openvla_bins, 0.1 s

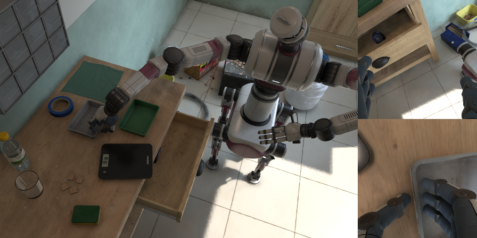R -350 40 1347, -48 51 72, -82 -55 -16, 16, tips 0 -19 145, 23 15 146, 0 15 146, -23 15 146. L 406 62 1370, -77 8 63, 60 -24 77, 126, tips 0 76 145, 23 -74 147, 0 -74 147, -23 -74 147. Camera 1301, 8 -61 -79

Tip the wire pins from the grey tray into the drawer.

128 128 128 128 128 128 15 128 129 128 128 127 128 128 127 128 128 127 128 128 128 128 128 128 128 255 128 128 128 128 128 128 128 128 128 128 128 128
